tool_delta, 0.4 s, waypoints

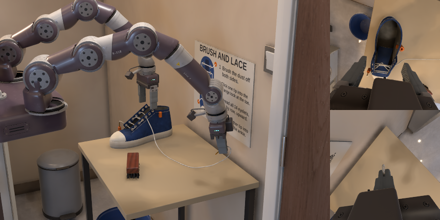R 188 672 1435, 20 97 16, -19 20 -96, 2. L -75 626 1783, 0 100 0, 51 0 -86, 84. Base. Camera 782, 0 35 94, 100 1 0

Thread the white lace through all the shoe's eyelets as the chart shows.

R549540519484514473498 L500500525500499500460 B500500500
